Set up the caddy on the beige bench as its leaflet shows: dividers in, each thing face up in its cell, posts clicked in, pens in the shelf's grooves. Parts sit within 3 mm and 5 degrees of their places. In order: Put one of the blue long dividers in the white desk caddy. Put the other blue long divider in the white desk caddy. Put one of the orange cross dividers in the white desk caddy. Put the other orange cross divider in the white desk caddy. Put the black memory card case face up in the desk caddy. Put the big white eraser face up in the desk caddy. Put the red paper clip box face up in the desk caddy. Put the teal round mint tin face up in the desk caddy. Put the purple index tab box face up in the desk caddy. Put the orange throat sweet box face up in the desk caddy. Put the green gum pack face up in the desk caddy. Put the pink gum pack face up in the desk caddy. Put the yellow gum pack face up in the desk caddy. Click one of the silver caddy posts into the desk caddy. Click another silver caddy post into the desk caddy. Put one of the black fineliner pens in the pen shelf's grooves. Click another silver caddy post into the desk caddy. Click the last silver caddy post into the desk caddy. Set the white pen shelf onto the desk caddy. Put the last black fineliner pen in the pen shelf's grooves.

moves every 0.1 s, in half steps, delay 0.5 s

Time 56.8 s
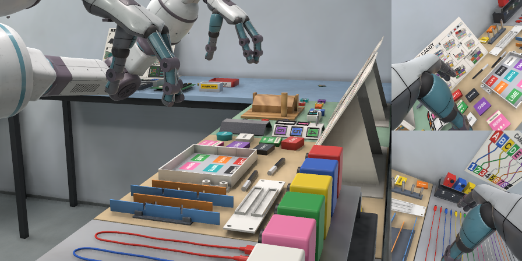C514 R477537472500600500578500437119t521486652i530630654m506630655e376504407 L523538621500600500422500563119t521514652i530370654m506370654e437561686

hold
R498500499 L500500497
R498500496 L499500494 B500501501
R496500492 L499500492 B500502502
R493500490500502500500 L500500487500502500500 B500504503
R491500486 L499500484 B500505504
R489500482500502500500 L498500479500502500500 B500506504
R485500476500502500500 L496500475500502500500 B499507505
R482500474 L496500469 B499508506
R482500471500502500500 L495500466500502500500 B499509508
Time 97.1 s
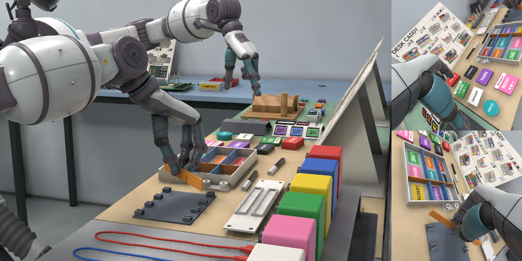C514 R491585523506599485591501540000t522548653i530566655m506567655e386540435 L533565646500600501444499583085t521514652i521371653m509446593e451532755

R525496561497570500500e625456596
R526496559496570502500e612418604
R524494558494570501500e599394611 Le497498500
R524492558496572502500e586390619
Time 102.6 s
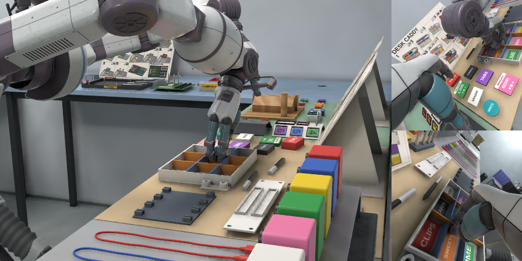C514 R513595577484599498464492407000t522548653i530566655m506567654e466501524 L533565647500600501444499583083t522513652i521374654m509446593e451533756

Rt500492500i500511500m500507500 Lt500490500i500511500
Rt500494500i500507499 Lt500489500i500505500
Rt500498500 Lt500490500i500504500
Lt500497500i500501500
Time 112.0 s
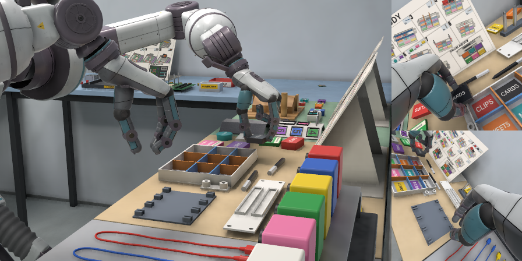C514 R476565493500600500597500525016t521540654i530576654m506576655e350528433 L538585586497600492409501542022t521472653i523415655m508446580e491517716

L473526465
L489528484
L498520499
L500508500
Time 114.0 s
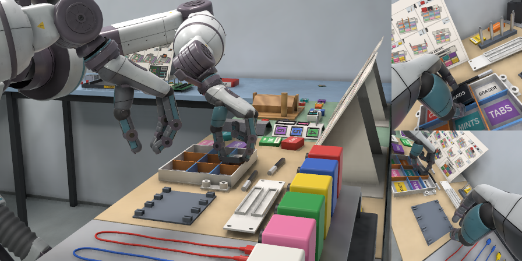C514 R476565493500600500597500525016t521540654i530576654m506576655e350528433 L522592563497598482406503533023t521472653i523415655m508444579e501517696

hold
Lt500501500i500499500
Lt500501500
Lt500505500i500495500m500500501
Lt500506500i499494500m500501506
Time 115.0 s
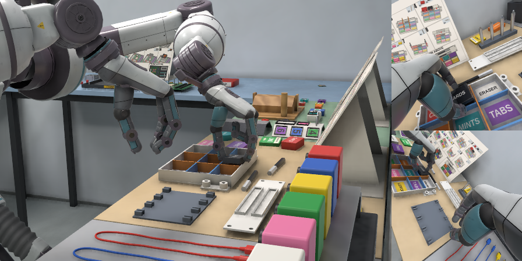C514 R476565493500600500597500525016t521540654i530576654m506576655e350528433 L522592563497598482406503533027t522475653i523411655m508444579e501517697

L507464548503498500500m500500502e477492545
L513474577506500499500e465498571
L516490599507500500500e455506584
L518498610508498499500e448512593
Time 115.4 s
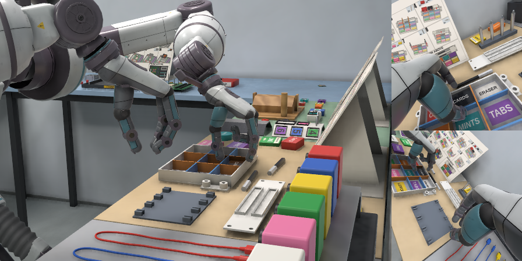C514 R476565493500600500597500525016t521540654i530576654m506576655e350528433 L522591563497598482406503533032t521479653i522407655m508446589e501517697

L518504613508498499500m500500501e443518593
L519500612508498499500e441520586
L518502610508500499500e437524585
L516504612508500499500e433524580
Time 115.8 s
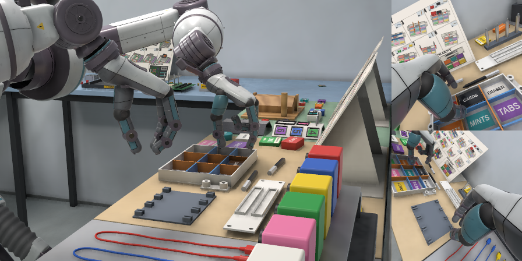C514 R476565493500600500597500525016t521540654i530576654m506576655e350528433 L523585572498599484405503533030t522477654i522407655m508446592e497515705

L519502612508498499500e431530579
L519500612510498500500
L518502610510498500500
L515510604508500499500
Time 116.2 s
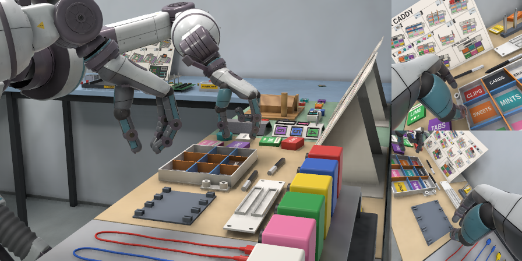C514 R476565493501600500597499525016t521540654i530576654m506576655e350527433 L527585594499599489405503532030t522477654i522407655m508446593e486518723

L515518591508500499500
L510530567
L507534535
L503530510
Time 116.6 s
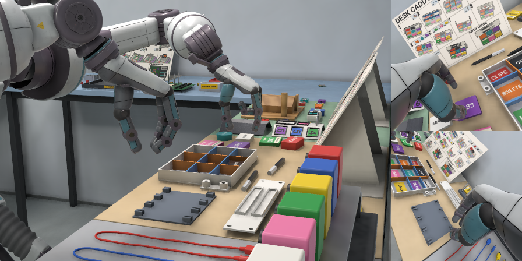C514 R476565493501600500597499525016t521540654i530576654m506576655e350527433 L531585617500600494405502531030t522477654i522407655m508446593e472524740

hold
L500504500
hold
hold
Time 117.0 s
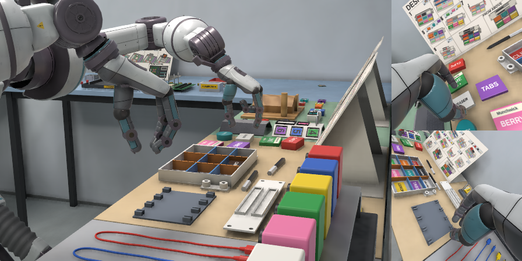C514 R476565493501600500597499525016t521540654i530576654m506576655e350528433 L534589635501600499405501531030t522477654i522407655m508446593e460530750

L500508497501498498500
L499516494
L498522496
L500524500
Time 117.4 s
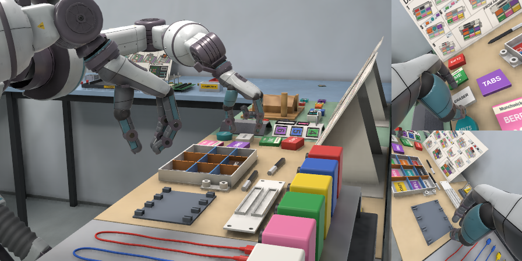C514 R476565493500600500597500525016t521540654i530576654m506576655e350527433 L535593637501600500405501531030t522477654i522407655m508446593e459531750

L500522500
L500516500
L500508500498500499500
L500502500
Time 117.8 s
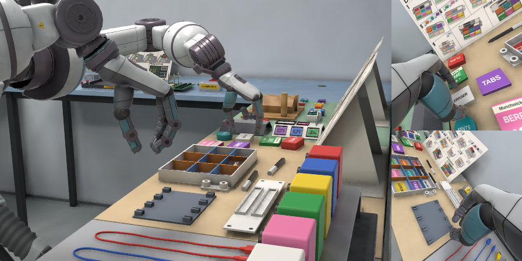C514 R476565493500600500597500525016t521540654i530576654m506576655e350527433 L534594636501600500405501530030t522477654i522407655m508446593e460531750

hold
hold
Lt500498500i500504500
Lt500495500i501507500
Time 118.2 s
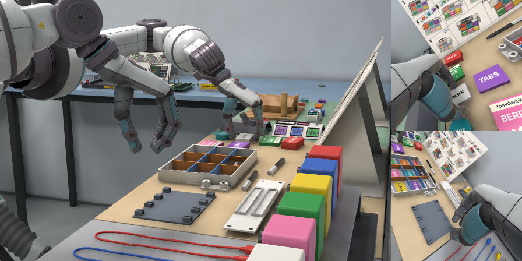C514 R476565493500600500597500525016t521540654i530576654m506576655e350527433 L534598636501600500405501530030t522477654i522407655m508446593e461532750

hold
Lt500494500
Lt500495500i500500499
Lt500495500
Lt500496499i500506499
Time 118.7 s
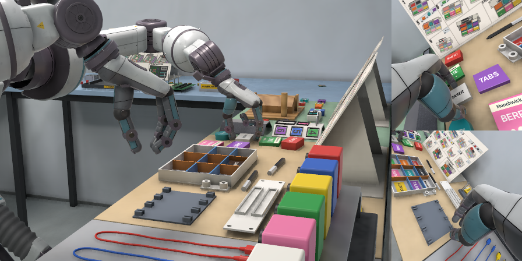C514 R476565493500600500597500525016t521540654i530576654m506576655e350527433 L534598636501600500405501530030t521477653i522408655m508446593e460532750

Lt501492498i501512498m500500497
Lt501487497i502517497m500501496
Lt501486497
L502500501t501485497m500500496
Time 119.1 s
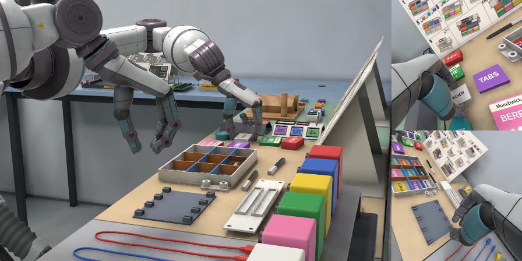C514 R476565493500600500597500525016t521540654i530576654m506576655e350527433 L534598636501600500405501530023t521473654i523412655m508446593e460532750

L502490501m500500496
L500478497m500500496e500502500
L498462483m500500496e509496494
L492456464
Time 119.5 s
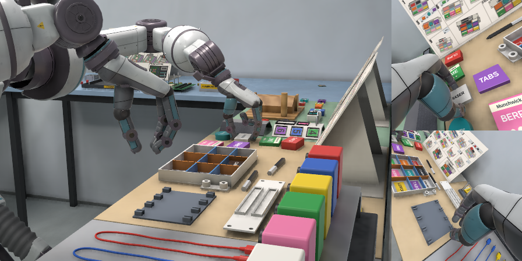C514 R476565493500600500597500525016t521540654i530576654m506576655e350527433 L534598636501600500405501530021t521473653i523416654m509447589e460532750

L486464432497502500500m500500496
L481478406496502502500
L480486390495502504500m500499497
L479486387494502501500e574462428
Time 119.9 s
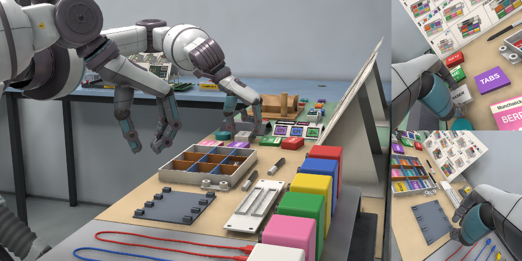C514 R476565493500600500597500525016t521540654i530576654m506576655e350528433 L534596636502600499405502530020t521472653i523416654m509447585e460532750

L476486388494502501500e572468424
L475488389494502501500m500498498e569470421
L476486388493502502500e566470415
L478488389493502502500
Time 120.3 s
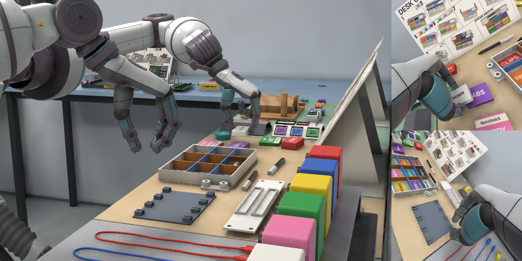C514 R476565493500600500597500525016t521540654i530576654m506576655e350528433 L531589622501600498405501531020t521472653i523416654m509447581e468527744

L478486389493502502500
L478488389494502501500e553472405
L478486389494502501500e550480403
L477488390494502501500e546486402
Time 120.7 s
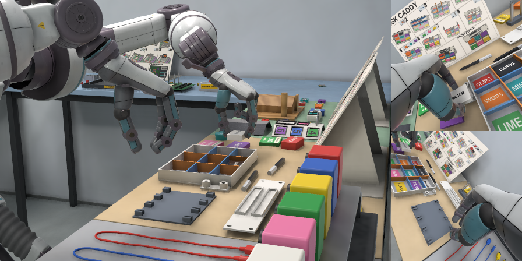C514 R476565493500600500597500525016t521540654i530576654m506576655e350528433 L526587599500600494405502532021t521472653i523416654m509444579e483520728

L478486389493502502500
L477490390493504502500
L478498399494502501500e529490407
L482510414494502501500e526508422
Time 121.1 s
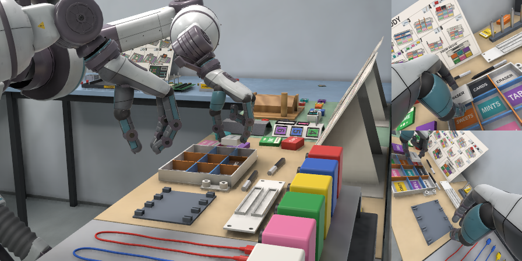C514 R476565493500600500597500525016t521540654i530576654m506576655e350528433 L521584576498600490406501533022t521472653i523416654m509444578e494513708

L489524447
L497530478
L501522498
hold
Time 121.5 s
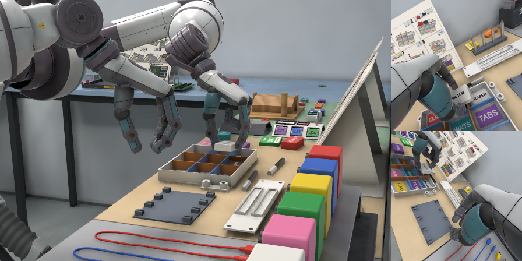C514 R476565493500600500597500525016t521540654i530576654m506576655e350528433 L517582554496599487406501535022t521472653i523416654m509444578e503509688

hold
hold
hold
L502508501498496499500
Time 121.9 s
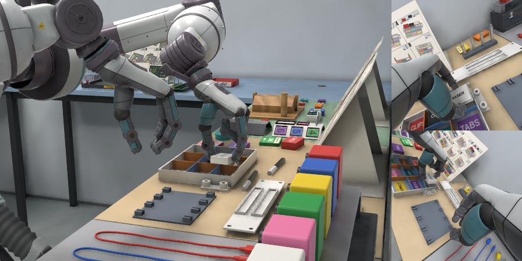C514 R476565493500600500597500525016t521540654i530576654m506576655e350528433 L514587544495599485406501535022t521472653i523416654m509444578e506511676

L503516502496494499500
L502520501
L502518501
L502514501
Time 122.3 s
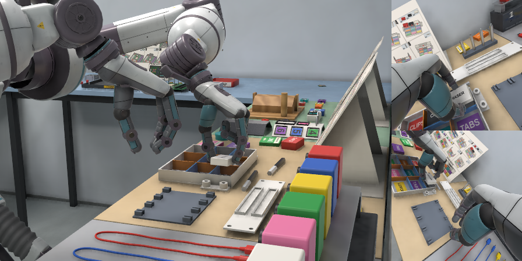C514 R476565493500600500597500525016t521540654i530576654m506576655e350528433 L514587544496599485406501535022t521472653i523416654m509444578e506512676

L502508504
L502502504
hold
hold
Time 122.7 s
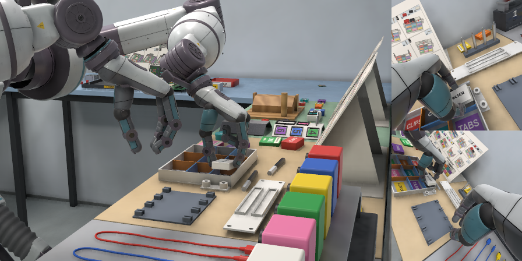C514 R476565493500600500597500525016t521540654i530576654m506576655e350528433 L515590545496598483406502533022t521472653i523416654m509444578e507514676

hold
L500502500t501491499i501508499
Lt500499500i500501500
Lt500501500i500499500
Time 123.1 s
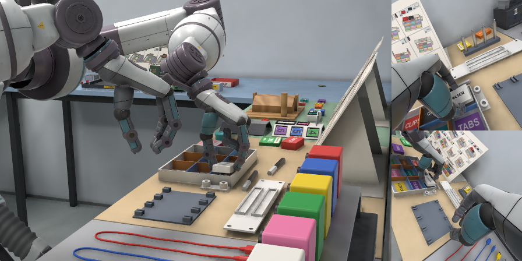C514 R476565493500600500597500525016t521540654i530576654m506576655e350528433 L515591545496598483406502533022t521472653i523416654m509444578e507515676

L500500500
Lt500501500
Lt500501500i500500499
Lt500505500i500497500
Lt500509500i499491500m500501506
Lt500513500i499487500m500503509
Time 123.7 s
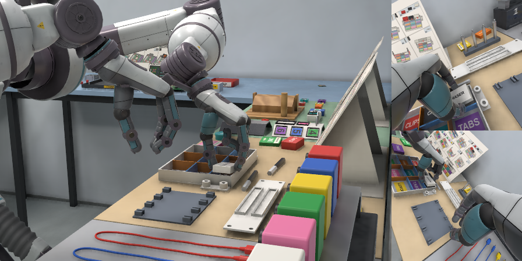C514 R476565493500600500597500525016t521540654i530576654m506576655e350528433 L515592545496598483406502533023t521473653i522414655m509444578e507515676

Lt500511500i499487500m500501510
Lt501510500i500489500m500500508
Lt500506500i500492500m500500506
Lt500503500m500500504
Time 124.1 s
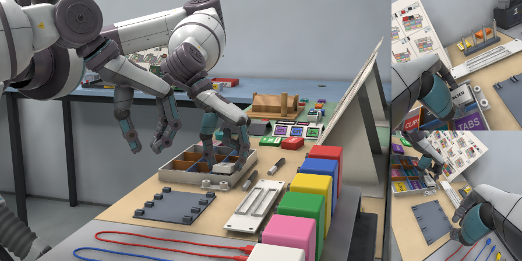C514 R476565493500600500597500525016t521540654i530576654m506576655e350528433 L515592545496598483406502533026t521475653i522413654m509444578e507515676

hold
hold
hold
L500494500500498500500
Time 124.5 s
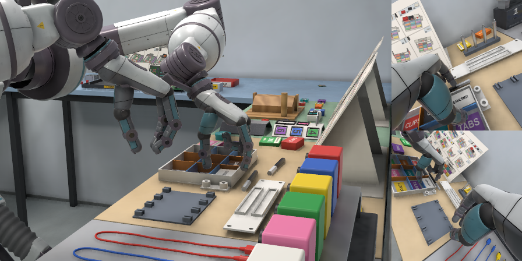C514 R476565493500600500597500525016t521540654i530576654m506576655e350528433 L515592545496598483406502533046t521488653i521398655m509446589e507515676

L502480501
L507466510500494500500
L524464535503482500500e490482523
L539472561504468498500e488486529
L555486583506456499500e488492536
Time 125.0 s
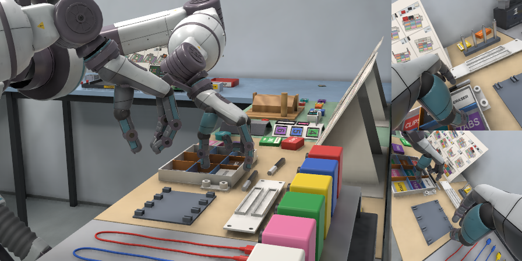C514 R476565493500600500597500525016t521540654i530576654m506576655e350528433 L515592545496598483406502533051t521491653i521393655m509446593e507515676

L562496594507452500500e487490538
L567500600509448502500e488494533
L567500597509448502500e490496527
L566502599509446502500e491498526
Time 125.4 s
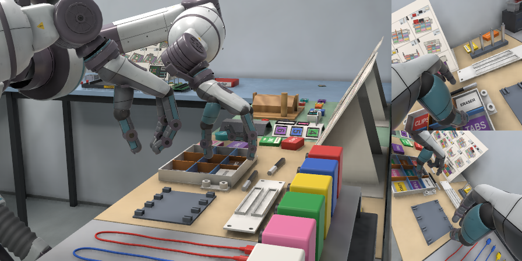C514 R476565493500600500597500525016t521540654i530576654m506576655e350528433 L519585549498599483403502525051t521491653i521393655m509446593e506512678

L569500599509448502500e492498521
L567500600509448502500e492498521
L569500599509448502500e495502514
L569502599508446503500
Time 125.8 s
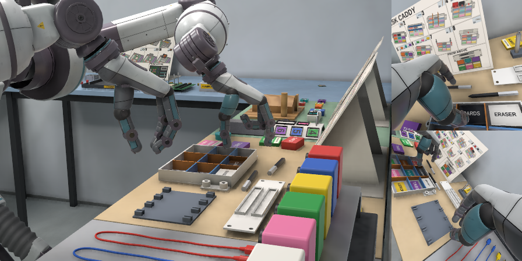C514 R476565493500600500597500525016t521540654i530576654m506576655e350528433 L531584568503599487400501491051t521491653i521393655m509446593e503510686

L569500599506446505500
L569498599506448505500
L565502596506450505500e500510507
L558514586506456505500e503516502
